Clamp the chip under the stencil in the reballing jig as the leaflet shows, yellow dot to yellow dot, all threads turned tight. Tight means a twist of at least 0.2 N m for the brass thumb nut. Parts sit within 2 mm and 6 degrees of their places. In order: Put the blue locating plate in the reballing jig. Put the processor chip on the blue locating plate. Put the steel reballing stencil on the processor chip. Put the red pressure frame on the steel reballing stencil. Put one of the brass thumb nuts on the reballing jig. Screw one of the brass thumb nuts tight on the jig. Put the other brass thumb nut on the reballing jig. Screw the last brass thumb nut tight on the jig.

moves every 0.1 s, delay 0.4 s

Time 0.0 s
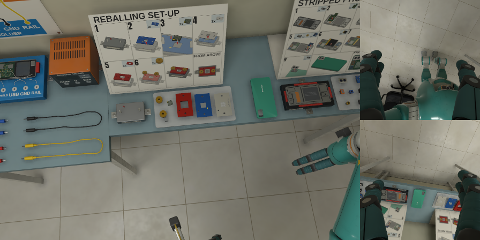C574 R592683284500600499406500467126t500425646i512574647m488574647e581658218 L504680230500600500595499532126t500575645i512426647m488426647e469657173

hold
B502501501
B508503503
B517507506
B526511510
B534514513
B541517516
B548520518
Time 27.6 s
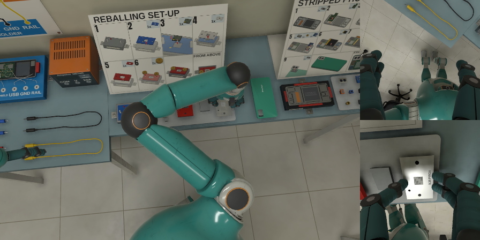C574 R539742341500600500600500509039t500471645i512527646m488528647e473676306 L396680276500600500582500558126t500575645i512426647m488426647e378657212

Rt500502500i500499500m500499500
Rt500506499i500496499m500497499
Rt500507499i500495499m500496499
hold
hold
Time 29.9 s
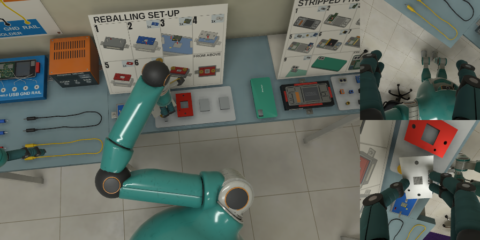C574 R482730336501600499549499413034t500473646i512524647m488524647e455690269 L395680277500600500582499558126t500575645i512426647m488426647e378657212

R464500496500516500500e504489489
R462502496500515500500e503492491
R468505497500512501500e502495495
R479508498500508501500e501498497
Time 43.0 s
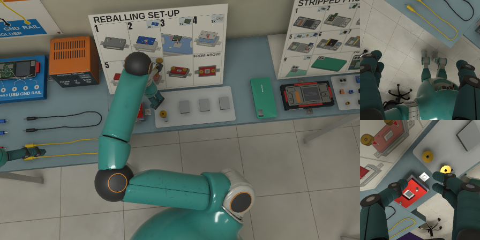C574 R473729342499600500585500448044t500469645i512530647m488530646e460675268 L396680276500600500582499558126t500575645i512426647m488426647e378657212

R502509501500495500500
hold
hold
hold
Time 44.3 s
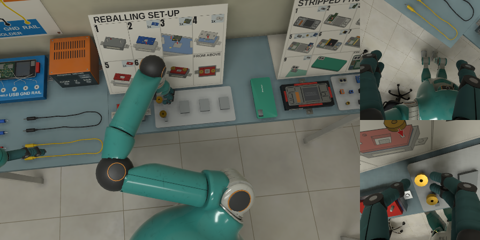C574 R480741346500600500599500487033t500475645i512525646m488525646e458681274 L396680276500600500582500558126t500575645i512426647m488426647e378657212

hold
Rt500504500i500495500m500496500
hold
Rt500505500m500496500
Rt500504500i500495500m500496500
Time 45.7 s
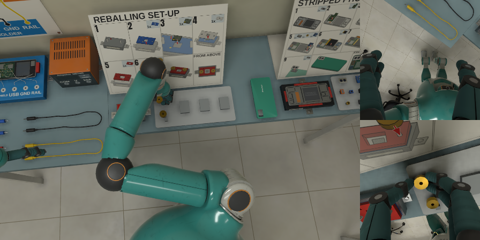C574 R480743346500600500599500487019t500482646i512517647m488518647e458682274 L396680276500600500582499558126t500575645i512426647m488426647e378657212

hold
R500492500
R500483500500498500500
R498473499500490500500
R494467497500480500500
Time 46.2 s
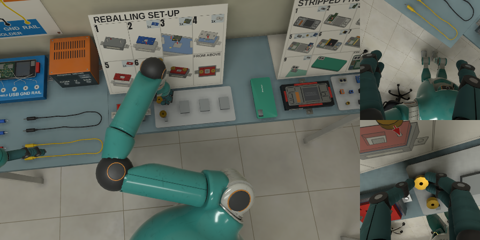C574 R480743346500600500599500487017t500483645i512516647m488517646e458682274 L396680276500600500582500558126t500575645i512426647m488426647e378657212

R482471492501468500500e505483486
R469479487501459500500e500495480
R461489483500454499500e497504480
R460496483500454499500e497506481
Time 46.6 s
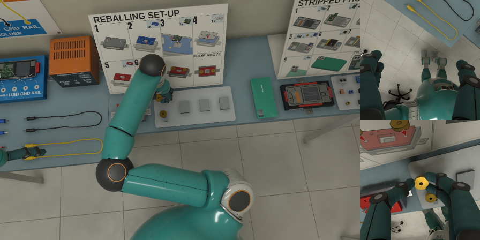C574 R480737345500600500600500493017t500483645i512516647m488517646e459679274 L396680276500600500582500558126t500575645i512426647m488426647e378657212

R462499484500458500500
R466500486500464500500
R470501487500471500500
R475502489499479500500
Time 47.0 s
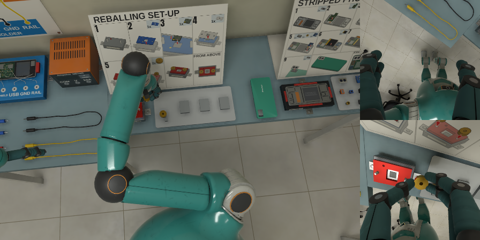C574 R468727341500600500588500548017t500483645i512516647m488517646e459676266 L396680276500600500582500558126t500575645i512426647m488426647e378657212

R482503492499487501500e501497495
R488504495500493501500e502495495
R494502498e501498497
Re501498499
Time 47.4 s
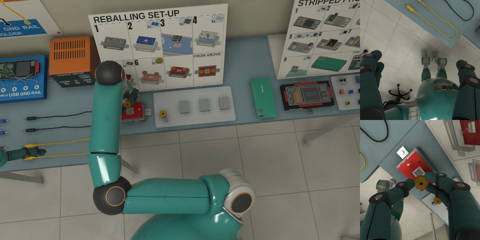C574 R453727334501600500550499587017t500483645i512516647m488517646e458678260 L396680276500600500582500558126t500575645i512426647m488426647e378657212

hold
hold
hold
hold
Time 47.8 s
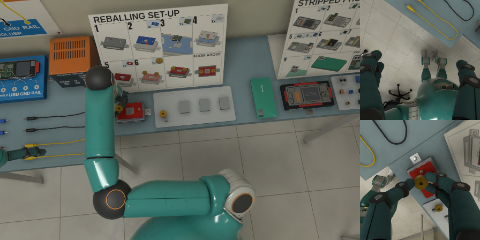C574 R448729332500600500538500593017t500483645i512516647m488517646e459677258 L396680276500600500582500558126t500575645i512426647m488426647e378657212

R499505501
R497510502
R497512502
R498511502
R499509501e500500501
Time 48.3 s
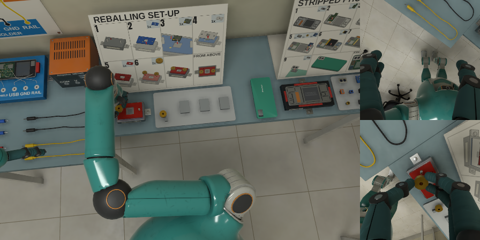C574 R448729332500600500538500593017t500483645i512516647m488517646e459677258 L396680276500600500582499558126t500575645i512426647m488426647e378657212

R500507500e501497500
R500505500
R500504500
hold
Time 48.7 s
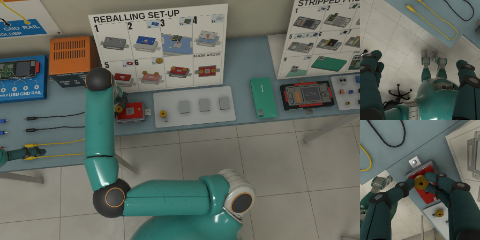C574 R447733333500600500538500592017t500483645i512516647m488517646e458679259 L396680276500600500582500558126t500575645i512426647m488426647e378657212

hold
R500501501500523500500t500515494i500488496m500488496e500500500
R499501501500545500500t500522490i500483493m500483493
R499501501499554500500t500523489i500483493m500482492e500501501
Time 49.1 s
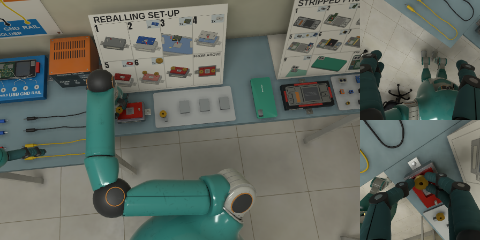C574 R446736333500600500538500592017t500483645i512516646m488517646e458679259 L396680276500600500582499558126t500575645i512426647m488426647e378657212

R500501501499555501500t500524489i500483493m500481492
R500500501500556501500e500500501
R500500501500556500500
R500500501499555500500e500499502
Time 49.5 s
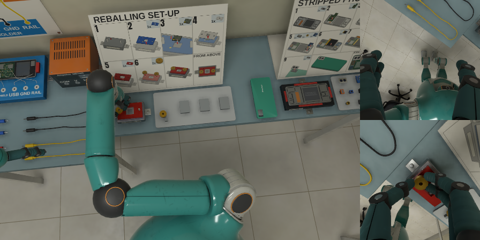C574 R446736333500600500566500575016t500483645i512515646m488517646e458679259 L396680276500600500582500558126t500575645i512426647m488426647e378657212

R500500501499556500500
R500500501500556501500e500499501
R500500501500556500500
R501500501500555500500e500500501
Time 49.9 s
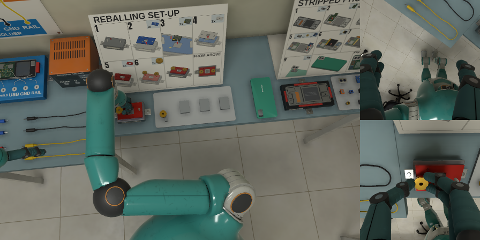C574 R446736334500600500600500504015t500484645i512514646m488517646e458680259 L396680276500600500582499558126t500575645i512426647m488426647e378657212

R501500501500555500500e501498500
R501500500500556501500e501497500
R501500500500556501500e500499500
R501500500500555500500e500500499
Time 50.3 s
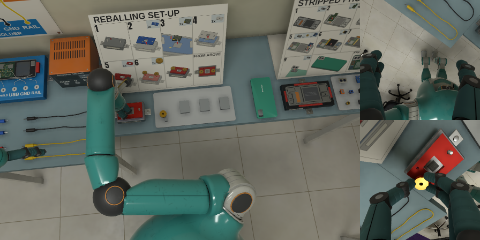C574 R447736334500600500570500429015t500484645i512514646m488517646e458680260 L396680276500600500582500558126t500575645i512426647m488426647e378657212

R501500500500556500500e500500500
R500500500500556500500e500500500
R500500500499556501500e501497500
R501500500499555501500e501497500
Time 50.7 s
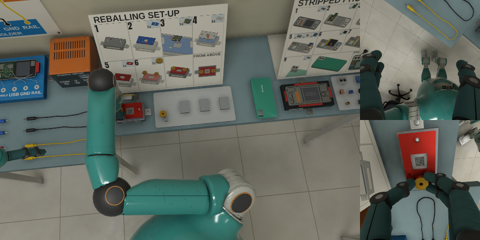C574 R447736334500600500496500400015t500484645i512514646m488517646e458679260 L396680276500600500582499558126t500575645i512426647m488426647e378657212

R500500500500555500500e500500499
R500500500500555500500e500500499
R500500500500556500500e501498499
R500500500499556500500e501498500
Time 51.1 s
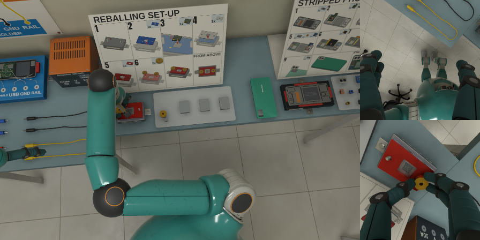C574 R447736333500600500424500435015t500484645i512514646m488517646e458679259 L396680276500600500582499558126t500575645i512426647m488426647e378657212

R500500500499556500500e500500500
R500500500500556500500e500500498
R500500500500555500500e501497499
R500500500500556500500e501497500
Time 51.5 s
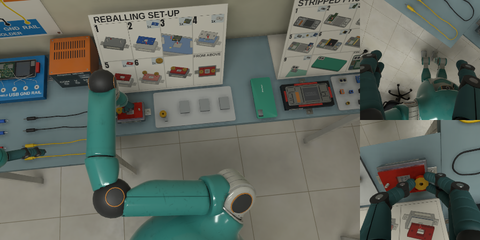C574 R447736333500600500401500511015t500484645i512514646m488517646e458679259 L396680276500600500582499558126t500575645i512426647m488426647e378657212

R500500501499548500500
R501500501500526500500
R501500500500509500500
hold
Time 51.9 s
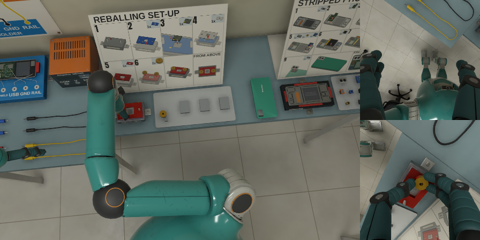C574 R447736333500600500441500581015t500484645i512514646m488517646e459678258 L396680276500600500582499558126t500575645i512426647m488426647e378657212

Rt500522489m500479491
R502500500500499500500t500517492i500487495m500484494
R502500500500498500500t500506498i500496499m500495499
R502500500500497500500t500499500i500501500m500501500
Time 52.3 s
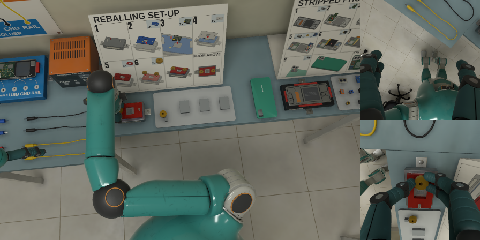C574 R447736333500600500482500598015t500484645i512514646m488517646e458679258 L396680276500600500582499558126t500575645i512426647m488426647e378657212

Rt500498500i500502500m500502500
R501500500500494500500t500497500i500503500m500503500
R501500501500475500500t500497500i500503500m500504500
R501500501500456500500t500495500i500505500
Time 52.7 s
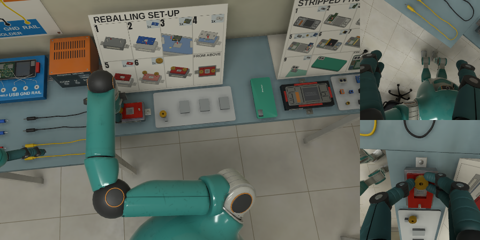C574 R447736333500600500480500598017t500483645i512515647m488518647e458679258 L396680276500600500582499558126t500575645i512426647m488426647e378657212

R501500501500447499500t500497500m500502500
R501500501501445499500e500500500
R501500501501445500500
R501500500500444500500e499503500
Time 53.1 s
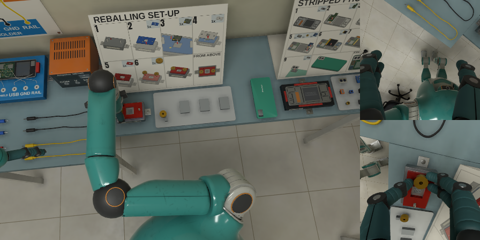C574 R447736333499600500457500590024t500479645i512519647m488521647e458678259 L396680276500600500582499558126t500575645i512426647m488426647e378657212

R501500501500445500500
R500501501501444500500e499503501
R499499501501444500500
R499500501501445499500e499502501
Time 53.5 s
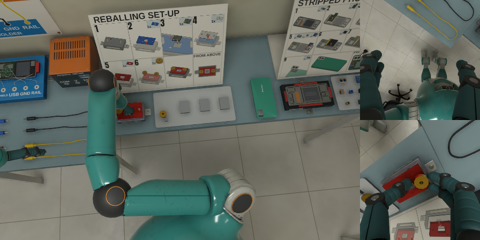C574 R448736333500600500405500531029t500477645i512522647m488523647e459678259 L396680276500600500582499558126t500575645i512426647m488426647e378657212

R499499501501445500500e499502502
R499500501500446500500
R499500501500445500500e500501501
R499500500501445500500
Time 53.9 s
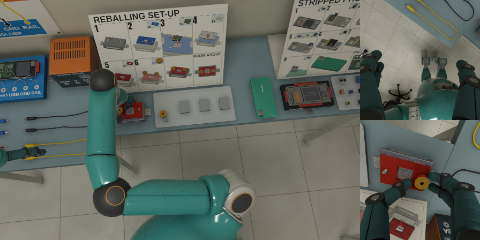C574 R447736334500600500413500451029t500477645i512523647m488523647e458678259 L396680276500600500582500558126t500575645i512426647m488426647e378657212

R499500500501444500500e499503499
R499499500501445499500
R499500499501445499500
R499500499500445500500e500500499
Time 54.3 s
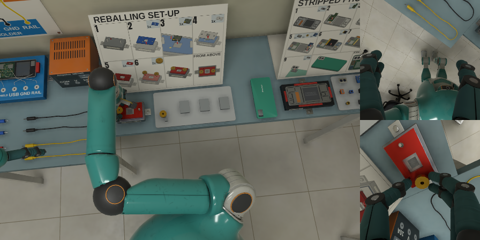C574 R447736334499600500476500403029t500477645i512523647m488523647e458679260 L396680276500600500582500558126t500575645i512426647m488426647e378657212

R499500499500446500500
R499501499501445500500
R499500499501445500500e500500499
R500499499500444500500
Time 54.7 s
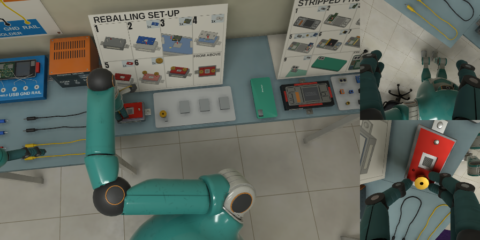C574 R447736334500600500555500416029t500477645i512523647m488523647e458679260 L396680276500600500582500558126t500575645i512426647m488426647e378657212

R500500499500444500500
R501500499501445500500e501498497
R501500499501444500500
R501500499501445500500e500501498
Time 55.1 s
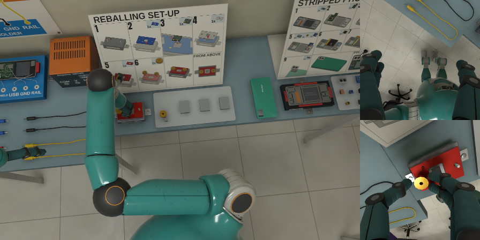C574 R446736334500600500598500482029t500477645i512523647m488523647e458679259 L396680276500600500582500558126t500575645i512426647m488426647e378657212

R501500499501445500500
R501500499501449499500e500500498
R500499500500468500500
R500500500500488500500
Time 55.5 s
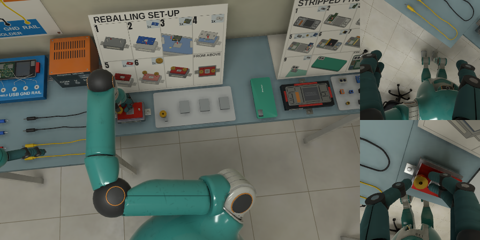C574 R446736333499600500580501560029t500477645i512523647m488523647e459678259 L396680276500600500582499558126t500575645i512426647m488426647e378657212

hold
hold
R500500500500501500500t500504500i500495500m500495500
R500500500500502500500t500505500
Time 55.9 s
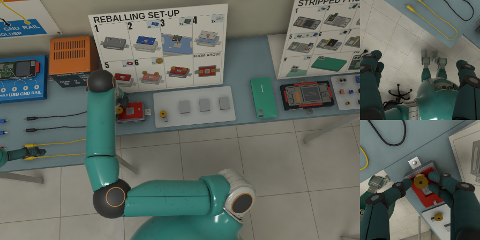C574 R447735333499600500533500594029t500477645i512523647m488523647e459678259 L396680276500600500582499558126t500575645i512426647m488426647e378657212

R500500500500503500500t500505500i500494500m500494500
R500500500500506500500t500505500i500494500m500494500
R499500500499524500500t500500499i500499500m500494500
R499501501499544500500t500502499i500498499m500499499e499503501
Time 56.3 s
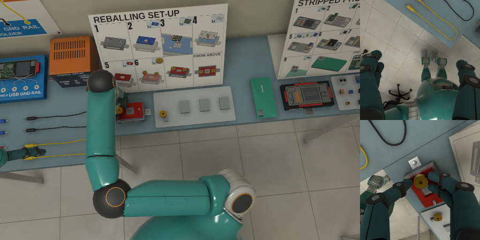C574 R447735333500600500533500594025t500479645i512520647m488520647e459678259 L396680276500600500582500558126t500575645i512426647m488426647e378657212

R499501501499553500500t500511496i500492497m500493497e500500501
R499500501500555500500t500520492i500485494m500486494
R499500501500555500500t500525488i500481492m500481492e500500500
R499500502500555500500
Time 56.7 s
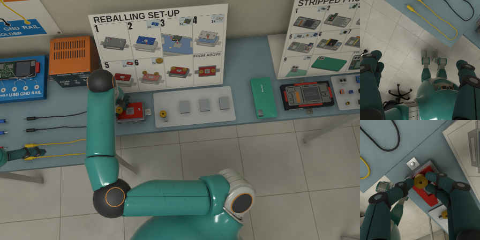C574 R447735333500600500556500583020t500480646i512517647m488516648e458678259 L396680276500600500582500558126t500575645i512426647m488426647e378657212

R500500502499555501500e500500502
R500500502500556501500
R501499502500555500500e500500501
R501499502500555500500
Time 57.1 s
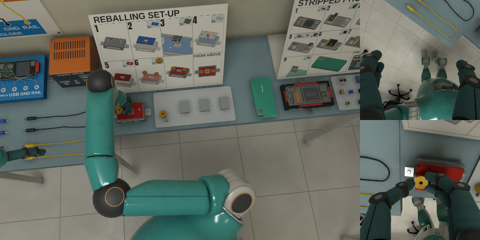C574 R446736333500600500599500517016t500483645i512516646m488515646e458679259 L396680276500600500582499558126t500575645i512426647m488426647e378657212

R501500502499555501500e500500501
R502500502500556501500e500499502
R502499502500556500500e501497501
R502500502500556500500e500500501
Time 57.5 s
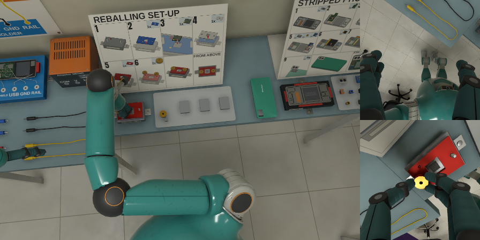C574 R446736333500600500580500440016t500483645i512516646m488515646e458680259 L396680276500600500582499558126t500575645i512426647m488426647e378657212

R503500501499556500500e500500501
R503499501499556500500e500500500
R503500501500556500500e501497500
R502500500500555500500
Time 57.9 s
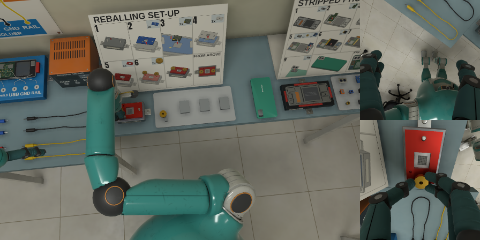C574 R447736334500600500510500401016t500483645i512516646m488516646e458680260 L396680276500600500582499558126t500575645i512426647m488426647e378657212

R502499500500555500500e500500499
R502500499499555500500e501497499
R502500499499555500500e501497499
R502499499499556500500e501498499
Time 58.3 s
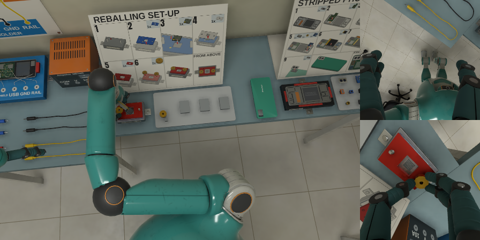C574 R447736334499600500434500425016t500484645i512516646m488516646e458679260 L395680276500600500582499558126t500575645i512426647m488426647e378657212

R501499499500555500500e501498498
R501499498500555500500e501497498
R500499498499556500500e500499499
R500500499499556500500e500500500
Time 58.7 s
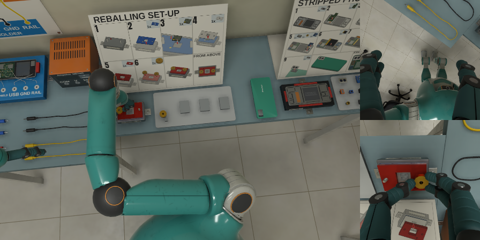C574 R447736334499600500400499497016t500484645i512517647m488516646e458679259 L396680276500600500582499558126t500575645i512426647m488426647e378657212

R499500499499555500500e500501498
R499499499499551500500e501498499
R499499499500532500500
R500499500500512500500t500520491i500482493m500484493
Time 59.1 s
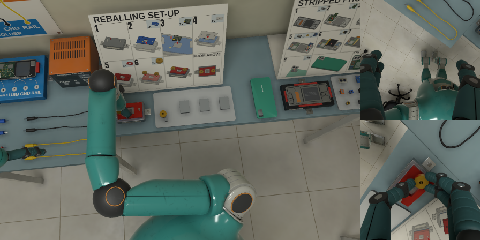C574 R447736333499600500430500571016t500484645i512517647m488515646e458678259 L396680277500600500582500557126t500575645i512426647m488426647e378657212

Rt500515494i500486495m500487495
hold
hold
hold
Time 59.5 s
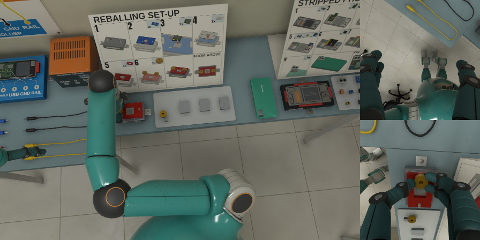C574 R447736333500600500481500598016t500484645i512517647m488515646e459678259 L396680277500600500582500558126t500575645i512426647m488426647e378657212

hold
R500499499
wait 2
R500499499500499500500t500508497i500493498m500493498
R500499499500498500500t500499500i500499500m500499500
R500499500500498500500t500498500i500501500m500501500
R500500500500494500500t500497500i500502500m500502500
R501500500500476500500t500497499i500503499m500503499
R501500500500457500500t500497500i500504500m500504500
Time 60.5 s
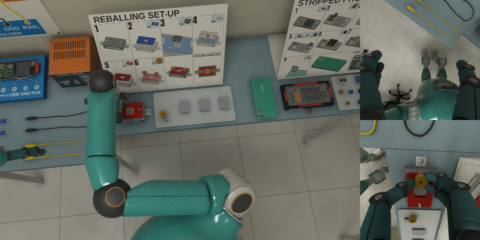C574 R447736333500600500480500598017t500483645i512517647m488515647e458678259 L396680277500600500582500558126t500575645i512426647m488426647e378657212

R501500501501447500500i500503499e500500500
R501500501501445500500i500502500m500503500
R501500501501445499500e499502501
R501500501501445499500t500499500m500502500
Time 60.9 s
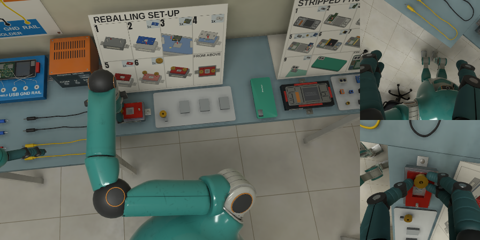C574 R447736333500600500465500593023t500479645i512520647m488518647e459678259 L396680276500600500582500558126t500575645i512426647m488426647e378657212

R500501501500445500500e499503501
R500500501500445500500
R500500501501445500500e499503501
R499499501501444500500
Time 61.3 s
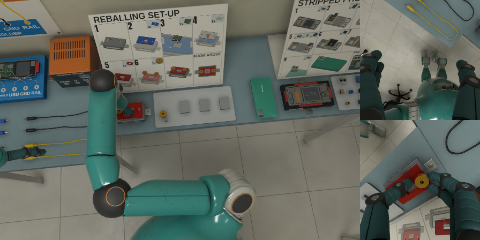C574 R448735333500600500408500540028t500478645i512523647m488521647e459678259 L396680276500600500582499558126t500575645i512426647m488426647e378657212

R499500501501444499500e499502501
R499500501501445499500
R499500500500445500500e500500501
R499500500500445500500
